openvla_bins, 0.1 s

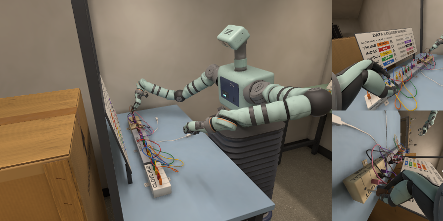R -235 -5 1557, -57 81 15, 29 37 -88, 3, tips 13 27 104, 13 48 106, 5 38 53. L 107 96 961, -14 47 87, 99 13 9, 16, tips 13 -19 105, 13 -60 105, 5 -36 62. Base. Camera 1535, -5 -91 -40

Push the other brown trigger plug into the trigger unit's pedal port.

128 129 129 125 128 128 0 128 128 128 128 128 128 128 128 128 128 128 128 128 128 128 52 128 128 128 128 128 128 128 128 128 128 128 128
